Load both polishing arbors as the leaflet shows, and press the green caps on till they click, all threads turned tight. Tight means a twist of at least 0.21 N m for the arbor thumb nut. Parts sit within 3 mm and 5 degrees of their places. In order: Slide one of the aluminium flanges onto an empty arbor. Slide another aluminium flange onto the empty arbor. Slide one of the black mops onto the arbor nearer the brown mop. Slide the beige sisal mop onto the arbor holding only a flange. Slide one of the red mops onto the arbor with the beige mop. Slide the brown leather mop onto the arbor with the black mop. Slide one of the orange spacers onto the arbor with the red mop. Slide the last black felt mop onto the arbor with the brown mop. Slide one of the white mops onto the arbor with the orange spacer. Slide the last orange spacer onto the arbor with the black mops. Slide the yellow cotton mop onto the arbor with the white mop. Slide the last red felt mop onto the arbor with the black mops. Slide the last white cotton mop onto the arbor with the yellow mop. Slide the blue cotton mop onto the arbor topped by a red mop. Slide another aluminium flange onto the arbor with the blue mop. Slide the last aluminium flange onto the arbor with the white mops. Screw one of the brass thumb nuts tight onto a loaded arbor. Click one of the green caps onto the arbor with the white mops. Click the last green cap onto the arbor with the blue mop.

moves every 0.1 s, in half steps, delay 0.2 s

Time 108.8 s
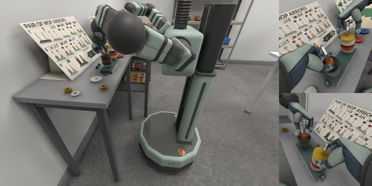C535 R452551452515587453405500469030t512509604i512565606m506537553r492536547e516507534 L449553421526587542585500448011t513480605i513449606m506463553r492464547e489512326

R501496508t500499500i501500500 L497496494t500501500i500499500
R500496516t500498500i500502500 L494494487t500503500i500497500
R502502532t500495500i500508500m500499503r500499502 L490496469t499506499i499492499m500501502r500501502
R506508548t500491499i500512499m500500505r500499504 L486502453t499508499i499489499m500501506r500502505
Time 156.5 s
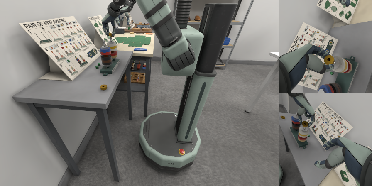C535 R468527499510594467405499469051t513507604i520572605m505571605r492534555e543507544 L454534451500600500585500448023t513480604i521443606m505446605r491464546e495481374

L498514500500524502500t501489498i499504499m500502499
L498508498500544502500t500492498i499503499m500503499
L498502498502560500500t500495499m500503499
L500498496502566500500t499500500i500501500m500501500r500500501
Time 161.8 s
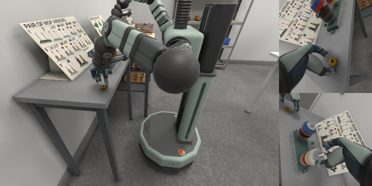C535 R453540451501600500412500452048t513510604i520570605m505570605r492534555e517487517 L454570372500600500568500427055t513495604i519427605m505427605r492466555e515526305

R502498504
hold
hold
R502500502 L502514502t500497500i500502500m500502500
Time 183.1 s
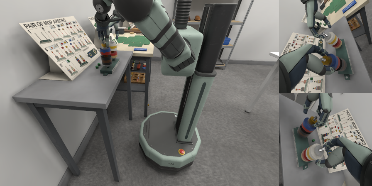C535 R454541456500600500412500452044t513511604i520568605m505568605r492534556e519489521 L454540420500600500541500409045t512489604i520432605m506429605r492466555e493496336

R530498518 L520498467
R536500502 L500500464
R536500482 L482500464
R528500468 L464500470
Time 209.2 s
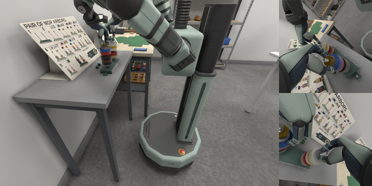C535 R453541451500600500411500545014t512526605i520553605m505553605r492534555e520474486 L450540421500600500478500402044t513489604i520432606m505432605r492466555e487495345

hold
R502500502500500500500
Rt500498500i500501500m500501500
Rt500495500i500505500m500504500
R502500500t500492500i500508500m500508500
R502498500t500489500i500511500m500510500
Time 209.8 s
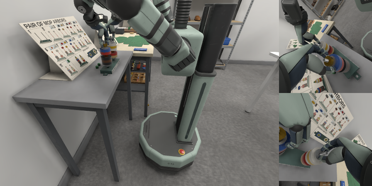C535 R453541451500600500413500550014t512526605i520553605m505553605r492534555e520474483 L450540421500600500478500402044t513489604i520432606m505432605r492466555e487495345

R502496502t500489500i500511500m500511500
R502496502
R502498502500494500500
R502498500500462500500
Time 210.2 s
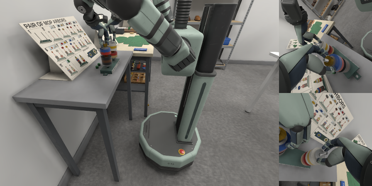C535 R453541451500600500413500550035t512516605i520563605m505563605r492534555e520474483 L450540421500600500478500402044t513489604i520432606m505432605r492466555e487495345

R502498500500426500500e505512594
R504498503500408500500
R502500504500404502500
R502500502500404502500
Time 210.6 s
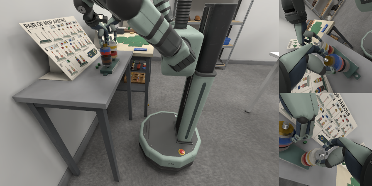C535 R453541451501600501403500524043t512512605i520567605m505567605r492534555e521474492 L450540421500600500478500402044t513489604i520432606m505432605r492466555e487495345

R502498500500404500500
R502498500500404500500
R502498500500412500500
R502498502500444500500
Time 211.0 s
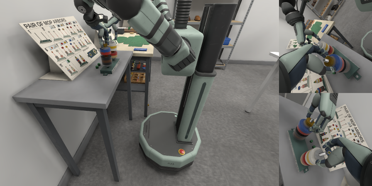C535 R453541451500600500411500455043t512512605i520567605m505567605r492534555e521482513 L450540421500600500478500402044t513489604i520432606m505432605r492466555e487495345

hold
hold
hold
hold
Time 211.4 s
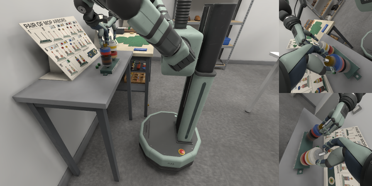C535 R453541451500600500437500422043t512512605i520567605m505567605r492534555e519487519 L450540421500600500478500402044t513489604i520432606m505432605r492466555e487495345

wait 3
R502500500t500505500i500496500m500496500
R502502500t500509500i500493500m500493500
Rt500512500i500490500m500490500
R502500500500502502500t500511500i500489500m500489500
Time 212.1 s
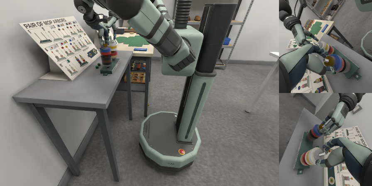C535 R453541451500600500437500422042t512512605i520567605m505567605r492534555e519487519 L450540421500600500478500402044t513489604i520432606m505432605r492466555e487495345

R502500500500514502500t500505500i500495500m500495500e498502500
R502498500500528500500t500504500i500495500m500495500
R502498500500534500500t501506498i499496499m500496499
R502498500500534500500t500501500i500498500m500498500
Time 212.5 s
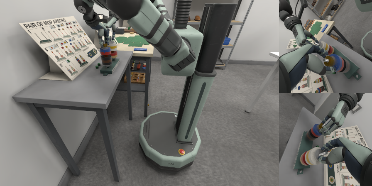C535 R453542451499600500434500425019t512524605i520555606m505556605r492534555e519487519 L450540421500600500478500402044t513489604i520432606m505432605r492466555e487495345

R504500500500536500500i500499500m500499500
R502500500500536500500
R502500500500534500500t500499500
R502498500500534500500
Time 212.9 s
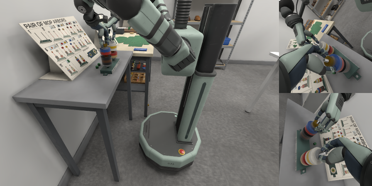C535 R453542451500600500417500444014t513527604i520553605m505553605r492534555e521485516 L450540421500600500478500402044t513489604i520432606m505432605r492466555e487495345

R502498500500536500500
R502498498500536500500
R502498500500534502500
R502500500500536500500
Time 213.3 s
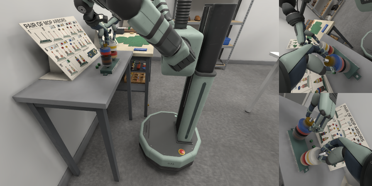C535 R453542451500600500405500468015t512526605i520553605m505553605r492534555e522481511 L450540421500600500478500402044t513489604i520432606m505432605r492466555e487495345

R504500500500540500500
R502498500500544500500
R502498500500546500500e490488449
R502500500500546500500
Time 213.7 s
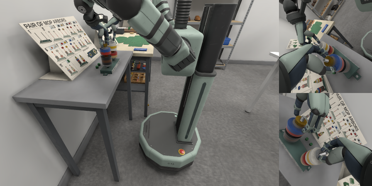C535 R453542451500600500400500495015t512526604i520553605m505553605r492534555e522477503 L450540421500600500478500402044t513489604i520432606m505432605r492466555e487495345

R502500502500546500500
R502498502500546500500
R502500500500538500500
R502500500500530500500
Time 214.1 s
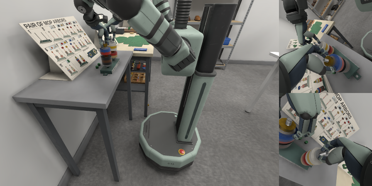C535 R453542451500600500404500529015t512526604i520553605m505553605r492534555e520474491 L450540421500600500478500402044t513489604i520432606m505432605r492466555e487495345

R502500502500518500500
hold
hold
hold
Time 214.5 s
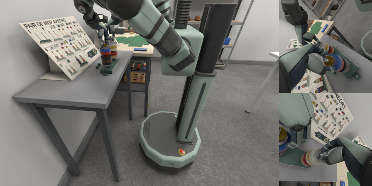C535 R453542451500600500413500550015t512526604i520553605m505553605r492534555e519474483 L450540421500600500478500402044t513489604i520432606m505432605r492466555e487495345

hold
Rt500497500i500504500m500503500
R502500502t500493500i500507500m500507500
R502498502t500490500i500510500m500510500
R502496502t500489500i500511500m500511500
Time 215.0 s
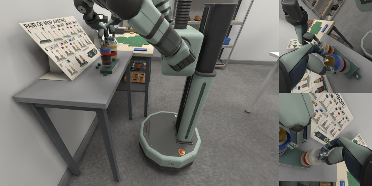C535 R453542451500600500413500550015t512525604i520553605m505553605r492534555e519474483 L450540421500600500478500402044t513489604i520432606m505432605r492466555e487495345

R502494500t500491500i500509500m500509500
R502496500500494500500
R502498500500460500500
R502500502500424500500
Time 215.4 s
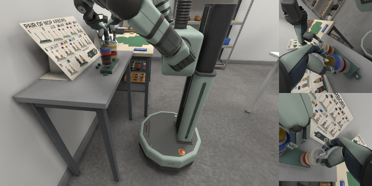C535 R453541451500600500413500550039t512514605i520565605m505565605r492534555e520474483 L450540421500600500478500402044t513489604i520432606m505432605r492466555e487495345

R504500503500408502500
R504498503500406502500e499536611
R502498500500406500500
R502500500500404500500
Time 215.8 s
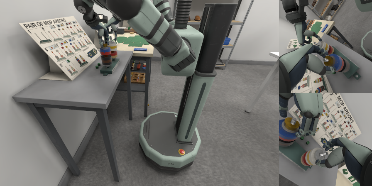C535 R453541451500600501400500506044t512511605i520568605m505568605r492534555e522476499 L450540421500600500478500402044t513489604i520432606m505432605r492466555e487495345

R502500500500404500500
R502498502500410500500
R502498502500444502500
R502498500500478502500
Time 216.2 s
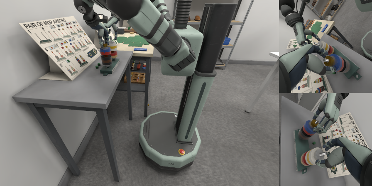C535 R453541451500600500420500440044t512511605i520568605m505568605r492534555e520485517 L450540421500600500478500402044t513489604i520432606m505432605r492466555e487495345

hold
hold
hold
hold
